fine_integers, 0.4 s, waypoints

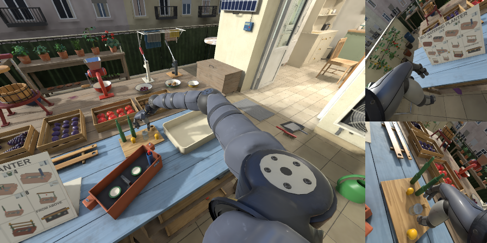R 705 -337 112, 0 0 -100, 91 41 0, 53, tips 15 13 124, 24 80 125, 7 81 125, -10 40 66, -22 40 60. L 393 430 338, 0 0 -100, -100 -10 0, 58, tips 15 -10 125, 23 -83 125, 6 -83 125, -10 -40 66, -22 -39 59. Base. Head -46 40. Camera 110 -61 681, 53 -55 -65, -72 -69 0
70495,-33700,11153,-17070,-26357,34,5299,1513,1259,12432,2409,8043,12536,660,8072,12534,-1013,4008,6584,-2176,3952,5958,39264,43029,33778,23238,-21106,-7,5818,1488,-994,12463,2344,-8323,12541,632,-8299,12540,-980,-4010,6575,-2159,-3927,5930,0,0,0,-8026,7060

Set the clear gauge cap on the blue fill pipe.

70924,-33927,9179,-16839,-26505,36,5274,1521,1267,12433,2407,8057,12536,653,8045,12529,-1021,4030,6536,-2153,3953,5962,39186,43069,33791,23235,-21104,4,5838,1494,-1003,12465,2340,-8327,12542,629,-8312,12540,-983,-4001,6572,-2133,-3924,5903,0,1,-4,-8021,7061
